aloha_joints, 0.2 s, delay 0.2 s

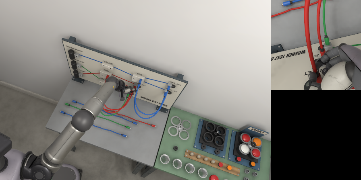R joints 134 28 -4 69 -58 -41 -89, 578 -500 221, 29 -90 -31, 11 35 -93, 0, tips 14 29 90, 15 48 91, 5 37 57, -8 35 51. Torso joints 844. Base. Camera -23 -455 1443, 45 -3 -89, 15 -98 11
[2.333, 0.495, -0.065, 1.207, -1.016, -0.713, -1.555, 0.01, 0.014, 0.029, 0.090, 0.015, 0.048, 0.091, 0.005, 0.037, 0.057, -0.008, 0.035, 0.051, 0.844, 0.000, 0.000, 0.000]

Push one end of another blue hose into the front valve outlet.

[2.335, 0.495, -0.068, 1.212, -1.018, -0.711, -1.552, 0.11, 0.015, 0.024, 0.091, 0.015, 0.054, 0.091, 0.005, 0.037, 0.063, -0.008, 0.034, 0.055, 0.844, 0.000, 0.000, 0.000]
